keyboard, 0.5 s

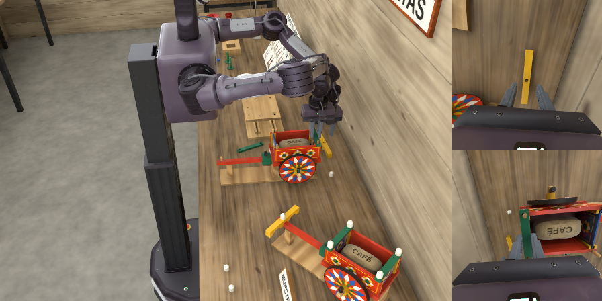R 283 967 1304, 0 100 0, -100 0 -7, 17. L 357 1082 1454, 0 100 0, 99 0 14, 40. Base. Camera 1153, -3 62 78, 100 5 0

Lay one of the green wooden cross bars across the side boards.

R> x17 L> a1 f43 w2 e1
